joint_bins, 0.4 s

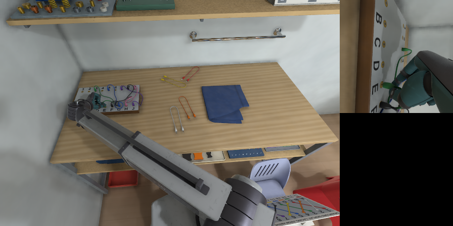R joints -51 83 222 -54 -60 19, 654 502 891, 41 -56 -72, 81 58 1, 0, tips 14 43 122, 17 57 121, 6 36 83, -8 28 68, -17 30 59. Torso joints 635. Base. Head -5 53. Camera 27 166 1606, 60 -5 -80, -8 -100 0

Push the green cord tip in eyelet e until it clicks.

128 127 128 128 129 129 0 128 128 128 128 128 128 128 128 127 128 128 127 128 129 127 128 128 128 128 128 128
